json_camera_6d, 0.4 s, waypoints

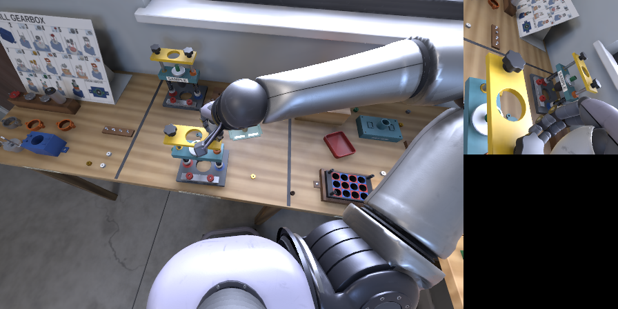R -44 -55 459, 1 47 88, -56 -73 39, 26, tips 13 20 104, 20 59 105, 5 59 105, -8 34 50. Base. Head -6 63. Camera 615, 0 -45 -89
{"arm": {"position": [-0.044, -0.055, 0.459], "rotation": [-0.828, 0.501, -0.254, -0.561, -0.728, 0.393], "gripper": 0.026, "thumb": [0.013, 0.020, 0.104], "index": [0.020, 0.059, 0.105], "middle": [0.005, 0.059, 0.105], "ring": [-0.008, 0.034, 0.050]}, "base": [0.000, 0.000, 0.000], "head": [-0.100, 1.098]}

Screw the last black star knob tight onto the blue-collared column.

{"arm": {"position": [-0.044, -0.057, 0.458], "rotation": [-0.875, -0.429, 0.224, 0.484, -0.779, 0.399], "gripper": 0.012, "thumb": [0.014, 0.031, 0.102], "index": [0.019, 0.053, 0.104], "middle": [0.005, 0.052, 0.103], "ring": [-0.008, 0.034, 0.048]}, "base": [0.000, -0.001, 0.000], "head": [-0.099, 1.096]}
